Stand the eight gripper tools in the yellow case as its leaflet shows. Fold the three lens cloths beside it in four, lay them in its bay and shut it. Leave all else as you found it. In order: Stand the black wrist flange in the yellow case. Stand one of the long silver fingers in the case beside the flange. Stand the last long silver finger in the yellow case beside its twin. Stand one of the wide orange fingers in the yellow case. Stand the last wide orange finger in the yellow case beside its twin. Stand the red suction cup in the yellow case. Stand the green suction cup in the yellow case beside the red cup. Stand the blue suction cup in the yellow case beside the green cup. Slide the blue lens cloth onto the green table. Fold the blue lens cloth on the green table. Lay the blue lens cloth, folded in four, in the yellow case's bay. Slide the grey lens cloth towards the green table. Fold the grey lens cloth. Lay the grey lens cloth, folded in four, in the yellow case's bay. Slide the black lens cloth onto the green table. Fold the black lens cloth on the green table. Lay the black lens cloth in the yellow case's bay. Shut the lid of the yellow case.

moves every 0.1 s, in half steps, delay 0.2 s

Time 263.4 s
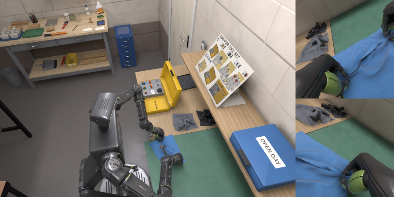C547 R531849412491597521591500540000t516540623i516556624m507545563r490543556l478542551e500783318 L503850453503597477404497473000t515460622i517444624m507455565r490459558l478459553e458779528

Rt500508497i501492497m500500501 L499500499t500500501r500499500
Rt500501499i500498499m499501503r500498503l500499501 L497502500500498500500i499500500m500501501l500500501
R499502499499498501500t499494501i499505501m499499508r500498507l501499504 Lt500502501i499498500m500500502r500500502
Rt500489502i499509502m500499509r500498508l501498505 Lt500506501i499495501m500501504r500503503l501502503
R500500500t499488502i498510502l500499503 L497502500499498501500t500509501i499494501m500502505r500502506l501502504
R500502500500500503500t500487502i499512502m500499504r500499503l500500502 Lt500510501i499493501m499502505
R500502500500498503500t500489501i499511501m500500502r500500502l500500502 L497502500501498501500t500509501i499493501
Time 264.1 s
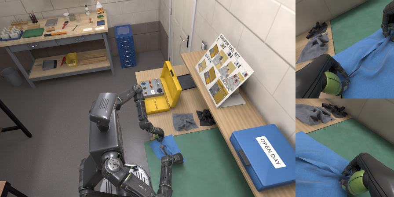C547 R531849412491597520591500541002t516534623i516559625m506544571r490541564l479540556e500783318 L503850453504597477404497472000t515462623i516442624m507456568r490460561l479461555e458780528

R499504499499498501500t500490500i499512500 L497502500501496501500t500508501i499491501m500500502r500500502l500500502
R499504499t499493500i499511500e504494504 Lt500507501i499491502m500499502
R499504499499500501500t499495500i499511501l500500501 L497502500500498500500t500506501i499490502
Ri499509501 L497502500500498500500t500503500m500499501l500500501
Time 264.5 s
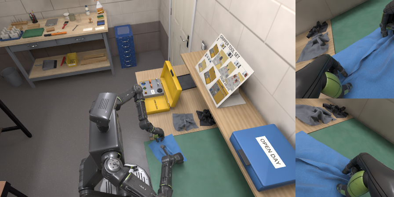C547 R531849412489597520591501542020t515521624i515569625m507544574r490540566l478540558e501782319 L503849452504597477405496470010t515473624i516437624m506458573r490460565l479461558e458780527

R499504499t500499500i499509501l500499501 L497504500t499500500i499490501
R499504499499498501500t500502500 L499504501500498500500t500498500
Rt501500500i499509500 L499504501501496501500t500499500i499490501
Ri500507500 Li499492500
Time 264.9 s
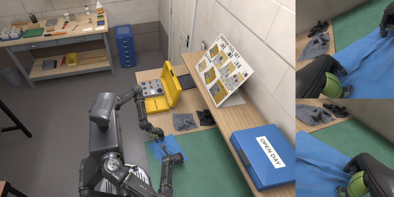C547 R531849412489597520591501542027t515518625i515576625m507544574r490540566l478539559e501781319 L503849452504597477405497469017t515476625i515432625m506457574r490460566l479461559e458780527

Rt500497500i500508500 Lt500502500i499491500
L497504500500498500500
R500504500499498501500t500496500i500506500 L497504500t500503500i499493500
L497504500499496501500
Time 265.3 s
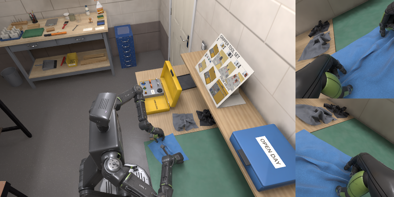C547 R531849412489597520590501543031t515517625i515582625m507544574r490540566l478539559e501781319 L503849452505597477406497467020t515476625i515426625m506457574r490460566l479461559e458781527

Rt500496500i500505500 Lt500503499i499494500
Lt500502500i499495501
Rt500496500i500505500 L497504500501498501500t500503500i499494501
R499504499499498501500i500504499 Li499495500
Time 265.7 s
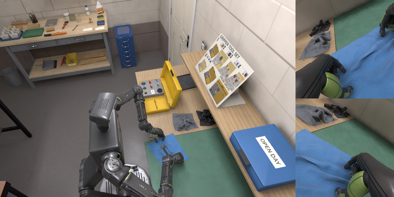C547 R532849412489597519590501544036t515513625i515585625m507544574r490540566l478539559e501781319 L502849452505597477406497465024t515479624i515423625m506457574r490460566l479461559e458781527

R500504500t500496500i500505499 L499504501500498503500t500503500i500495500
Rt500497500 L497504503500496503500
Rt500496500i500505500 Lt500503500i500494500
Rt500496500 L497504500500498500500
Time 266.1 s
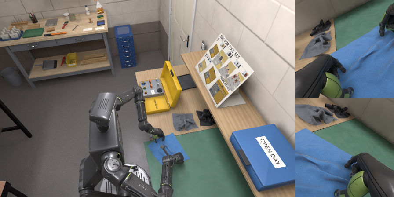C547 R532849412489598519589502545043t515509625i515589624m507544574r490540566l478539559e502781319 L502849452505597477407497464028t515482624i515422625m506457574r490460566l479461559e459782526

R499502499500498500500t500495500i500505501 L497504500500498500500t501503500i500494500
hold
Rt500496500i500503500 L497504500500498503500t500503500i500495501
Rt500496500 L497504500500496503500
